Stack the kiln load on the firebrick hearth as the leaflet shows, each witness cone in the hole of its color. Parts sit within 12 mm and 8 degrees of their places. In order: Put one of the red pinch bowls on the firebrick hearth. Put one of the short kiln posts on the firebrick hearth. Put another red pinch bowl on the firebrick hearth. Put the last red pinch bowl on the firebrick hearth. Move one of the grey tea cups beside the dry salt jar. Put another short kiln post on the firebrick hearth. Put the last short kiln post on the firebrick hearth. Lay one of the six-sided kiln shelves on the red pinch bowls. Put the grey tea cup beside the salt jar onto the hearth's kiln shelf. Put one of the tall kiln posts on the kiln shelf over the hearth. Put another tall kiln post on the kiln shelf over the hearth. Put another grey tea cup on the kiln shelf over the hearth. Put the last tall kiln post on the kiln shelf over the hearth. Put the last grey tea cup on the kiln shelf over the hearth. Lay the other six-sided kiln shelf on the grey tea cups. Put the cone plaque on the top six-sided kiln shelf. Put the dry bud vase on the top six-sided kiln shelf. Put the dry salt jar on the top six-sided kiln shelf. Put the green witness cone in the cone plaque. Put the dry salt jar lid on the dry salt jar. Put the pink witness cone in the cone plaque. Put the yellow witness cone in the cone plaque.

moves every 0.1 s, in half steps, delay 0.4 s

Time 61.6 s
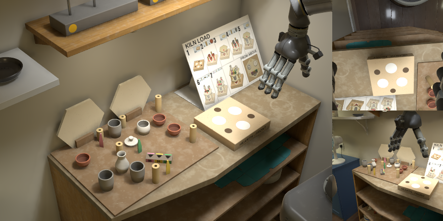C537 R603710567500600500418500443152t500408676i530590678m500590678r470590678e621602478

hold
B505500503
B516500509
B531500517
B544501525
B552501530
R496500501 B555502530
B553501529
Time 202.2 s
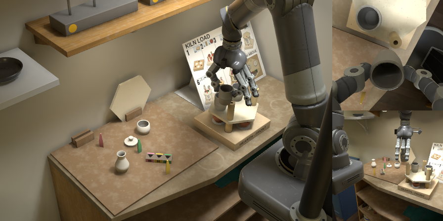C537 R557729582500600500587500451043t500465676i530599675m500531678r470595676e571604502

R517592510
R502586502
R498562498
R497538496t500506499m500490498
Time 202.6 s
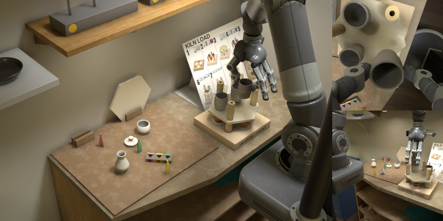C537 R576735594500600499580500439043t500465676i530599675m500531678r470595676e567610515

R498516498t500502499m500497499
Rt500499500m500501500
Rt500498500m500502500
Rt500497500m500503500
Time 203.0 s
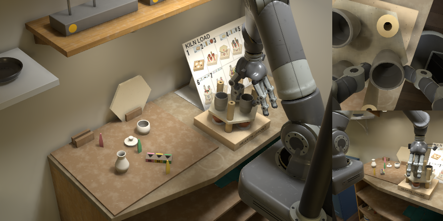C537 R577751595501600499579499439043t500465676i530599675m500531678r470595676e562615524

Rt500496500m500504500
Rt500492500i500512492m500509500r500514492
R500498500i500519488r500517491
Ri500519487r500519488
R500496500t500498500i500514490r500516489
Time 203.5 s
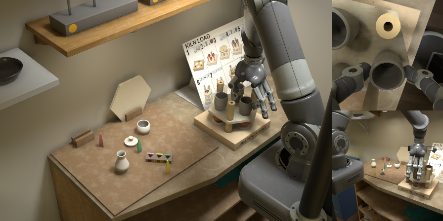C537 R577752594501600500579499439048t500462676i530599675m500534678r470595676e562615524

R500480500r500512490
R500464500r500508493
R502456498i500505496
R500458500i500505496r500503498
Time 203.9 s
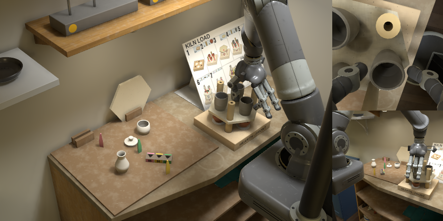C537 R577752594501600500579499439063t500456676i530618663m500542678r470613666e562615523

R500474500
R500492500
hold
Ri500502498
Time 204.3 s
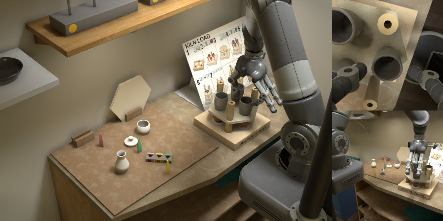C537 R577745594501600500579500439063t500456676i530621660m500542678r470623658e564613520

Rt500499500m500501500
Rt500488502i500501498m500512501r500499500
Rt500463500i500500499m500535499r500497501
Rt500439489i500498500m500560490r500496502
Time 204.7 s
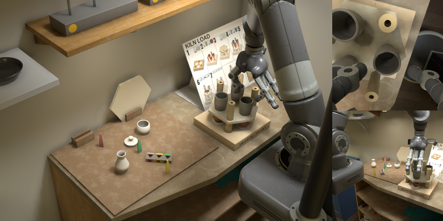C537 R577742594501600500579500439063t500456676i530623659m500542678r470625657e565611518

Rt500438480i500502496m500555486r500496501
Rt500458481i500503496m500540483r500497501
Rt500478487i500504495m500521488
Rt500490492i500499499
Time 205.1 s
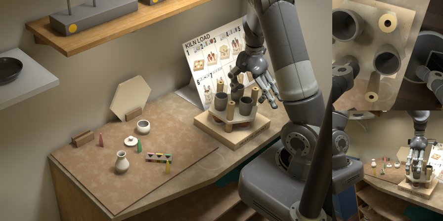C537 R577742594501600500579499439129t500424677i530618663m500577678r470621659e565611518

Rt500497498
Rt500496497i500498501
hold
R500496500
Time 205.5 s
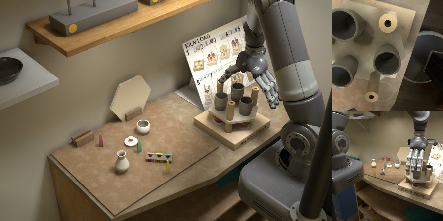C537 R577742594501600500579499439152t500384659i530621659m500617661r470617661e565611518

R500474500t500500499
R498450500
R490428501504494501500
R480422503506484501500
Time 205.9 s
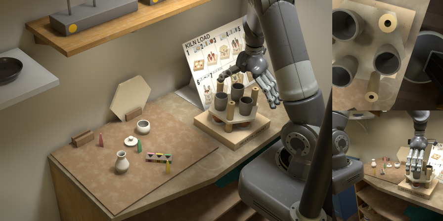C537 R577742594501600500579499439152t500380656i530618660m500618660r470617661e565611518

R468446504510476501500
R457478508512468502500
R453502508513466504500
R455512508515466504500
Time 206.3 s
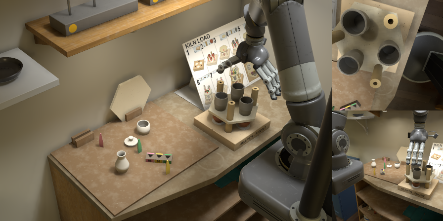C537 R575730595500600502581501442152t500381656i530618660m500618660r470617661e569608512

R454516506516466502500
R454518506516466502500
R452518506518468502500
R452518506518468500500
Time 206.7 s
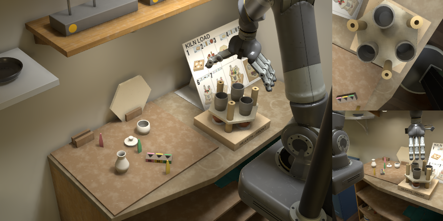C537 R565726597496599512594508466152t500381656i530618660m500618660r470617661e574604505

R450518507520468497500
R450518507520468497500
R448520507522470497500
R450520507522470497500
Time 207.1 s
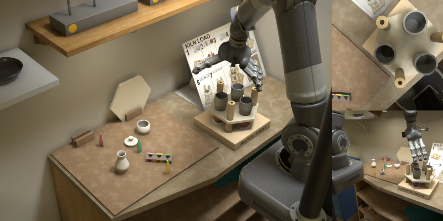C537 R556730598491597522599511489152t500381656i530618660m500618660r470617661e574604504

R446520507524470495500
R446522507526472495500
R444522505526474495500
R444522505525474493500
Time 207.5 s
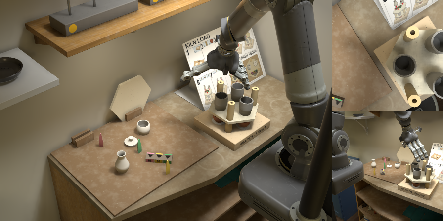C537 R544734600487593534599508515152t500381656i530618660m500618660r470617661e572604504

R441524508527476492500
R439526508527476492500
R438526506529476492500
R438526506529478494500
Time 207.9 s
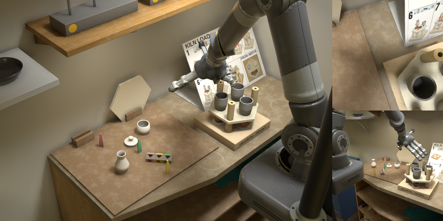C537 R531739602482585549592497539152t500381656i530618660m500618660r470617661e566607506

R434528507532480496500
R433530509532480496500
R430532507532480498500
R430534507534482499500e416564505
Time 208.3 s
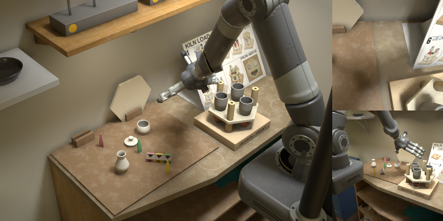C537 R517744604477575562583481553152t500381656i530618660m500618660r470617661e555612508

R431534509534482501500e414574506
R429534510535482505500
R431534509533482508500
R431534509532480510500
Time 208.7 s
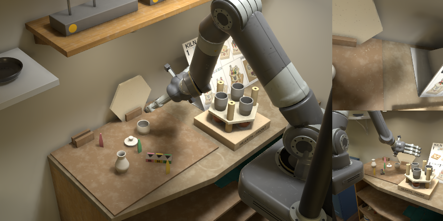C537 R504750606470561573575468558152t500381656i530618660m500618660r470617661e543620510

R433534509530480512500
R439534508528480514500
R450528507524484513500
R464522505517488510500
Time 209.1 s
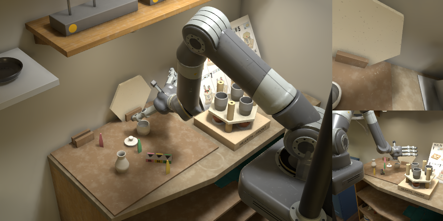C537 R488757608458541581568456558152t500381656i530618660m500618660r470617661e526636512

R480512503509492507500
hold
hold
hold
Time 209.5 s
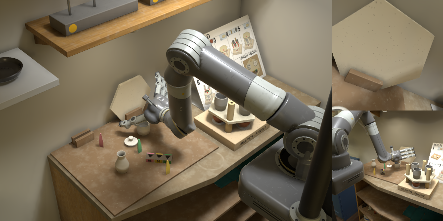C537 R474764609444520580564450558152t500381656i530618660m500618660r470617661e514658517

hold
hold
hold
R500498502
R500498502
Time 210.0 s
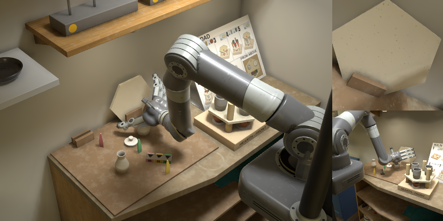C537 R473764609442518579564450558152t500381656i530618660m500618660r470617661e514660518

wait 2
R491502511
R481506523
R474508530e492520503
R472508530t500504503i500496502m500496502r500497501
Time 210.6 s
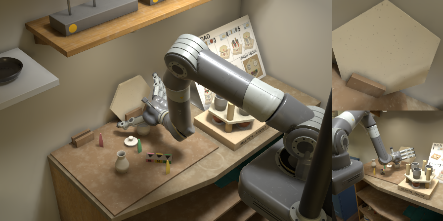C537 R473764610442518579564450558152t500381656i530618660m500618660r470617661e514659518

R473508528i500498502m500498501r500498502
R479508525t500503503i500497502m500497501r500498501
R488504514t500503502i500498502m500499501r500497502
Rt500508506i500494504m500495504r500494504
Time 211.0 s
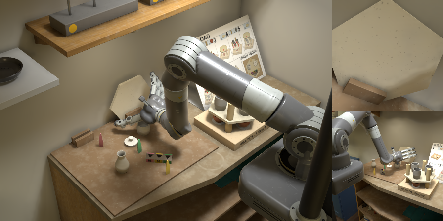C537 R469765615442518579564450558152t500381656i530618660m500618660r470617661e513663520

Rt500499500i500501499m500499501r500501500
Rt500503503i500499500m500496502r500499501
Rt500501502i500498501r500498501
R500500500t500504503m500497501r500498500
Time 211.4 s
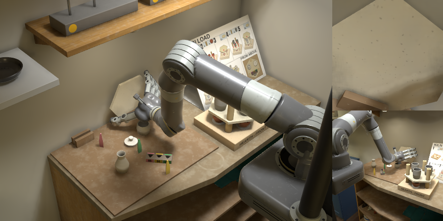C537 R465766619442518579564450558152t500385659i530615663m500615662r470613663e513665521

Rt500504504i500497502m500494505r500498501
Rt500505504m500495504r500494505
Ri500492505m500495504r500495504
Rt500506504i500492505m500494504r500494504
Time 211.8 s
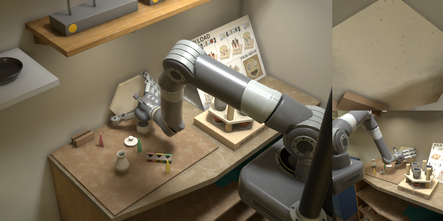C537 R465766619442518579564450558152t500388663i530612664m500610665r470610665e513665521

Rt500505504i500493505m500494504r500493505
Ri500496504m500495504
Rt500499499i500496503m500499500r500495503
Rt500499499i500499500r500493504
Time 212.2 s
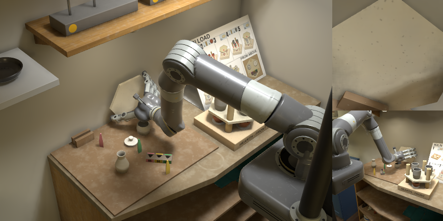C537 R465766619442518579564450558152t500393667i530605668m500604670r470605669e513665521

Ri500500499m500500499r500497501
Rt500514508i500493504m500493504r500495502
Rt500526512i500486506m500487506r500490504
R500498502t500534514i500482508m500483508r500485506
R500486502r500484506
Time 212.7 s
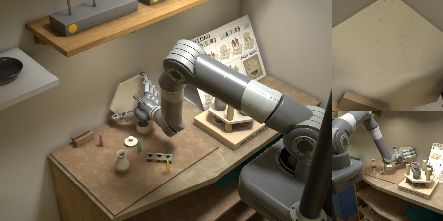C537 R465766619442518579564450558152t500393667i530602671m500601672r470599673e513665521

R500474502
R500462500m500484506
R500456500i500485506
R500460500
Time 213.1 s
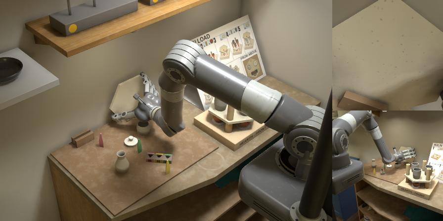C537 R465766618442518579564450558152t500397669i530600672m500599673r470598673e513665521

R500466500
R500480500
hold
R502498500
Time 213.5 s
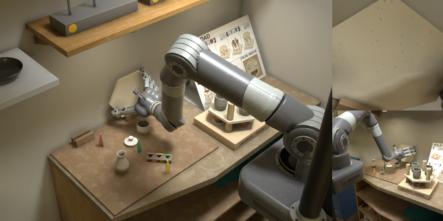C537 R465759619442518579564450558152t500396669i530599673m500598673r470597674e515658519

hold
hold
hold
R500498498
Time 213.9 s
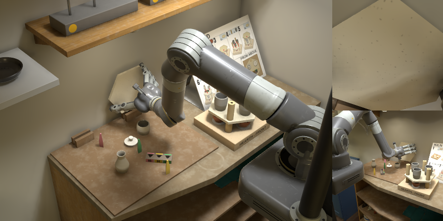C537 R465755619442518579564450558152t500396669i530599673m500598673r470597674e516656519

hold
hold
hold
R502488500
R502474500
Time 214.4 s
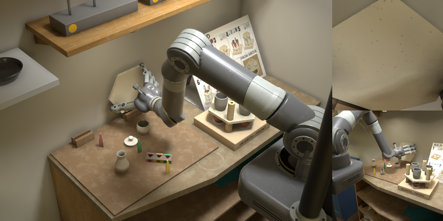C537 R465755619442518579564450558152t500396669i530599673m500598673r470597674e516656519

R504456497500500498500
R510446497497502494500e517452476
R527448494494506487500
R545454490491508477500
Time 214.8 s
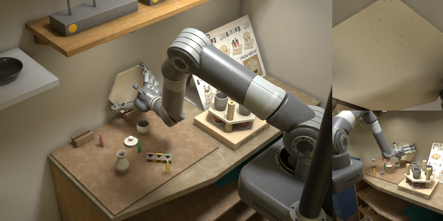C537 R465754619442518580564450558152t500396669i530599673m500598673r470597674e516655518

R559466486488508471500
R565476485486508470500
R565482487486508470500i500487506m500486506
R563484488486506468500
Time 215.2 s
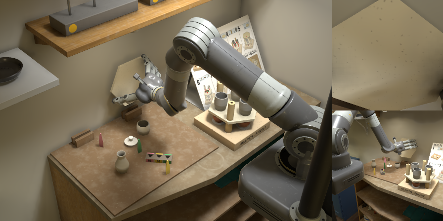C537 R471743617447527581561446558152t500396669i530599673m500598673r470597674e522641512

R567484489484504468500
R567482489484502468500
R567482491482500470500
R567484489480498470500
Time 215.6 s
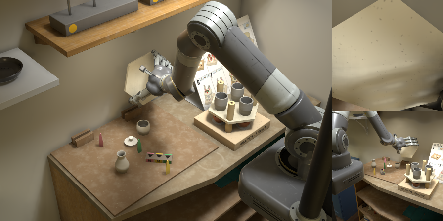C537 R483740615458544580552440560152t500396669i530599673m500598673r470597674e529630506

R570484493480496470500
R570482493480496470500
R572482492478494473500
R569482491476492475500
